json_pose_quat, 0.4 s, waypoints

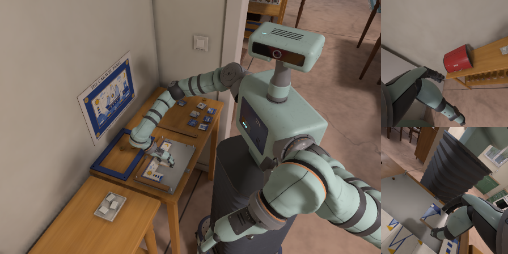R 365 -214 63, -9 -12 -99, -77 64 0, 45, tips 13 11 104, 17 68 105, 3 69 105. L 378 415 575, 0 0 -100, -100 0 0, 81, tips 13 10 103, 18 -89 104, 3 -90 105. Base. Camera 511 601 1092, -23 -68 -70, -95 31 0
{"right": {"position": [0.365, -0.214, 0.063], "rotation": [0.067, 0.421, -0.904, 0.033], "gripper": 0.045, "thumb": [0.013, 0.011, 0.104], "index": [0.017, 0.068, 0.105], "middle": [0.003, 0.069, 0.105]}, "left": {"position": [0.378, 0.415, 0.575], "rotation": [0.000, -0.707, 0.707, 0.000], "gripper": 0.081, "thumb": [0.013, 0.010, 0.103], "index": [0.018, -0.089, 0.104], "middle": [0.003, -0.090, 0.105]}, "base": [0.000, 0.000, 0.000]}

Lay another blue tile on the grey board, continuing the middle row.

{"right": {"position": [0.377, -0.192, 0.052], "rotation": [0.062, 0.421, -0.904, 0.032], "gripper": 0.030, "thumb": [0.014, 0.032, 0.100], "index": [0.017, 0.054, 0.103], "middle": [0.003, 0.061, 0.104]}}
